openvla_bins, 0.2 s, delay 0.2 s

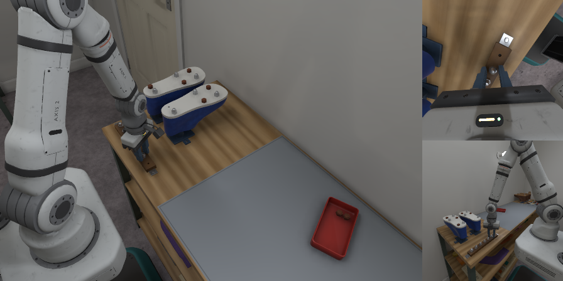R -230 45 1022, -2 68 73, -42 66 -63, 27. Base. Camera 810, 2 -69 -73

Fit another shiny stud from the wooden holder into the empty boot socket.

128 128 128 128 128 128 4 128 128 128
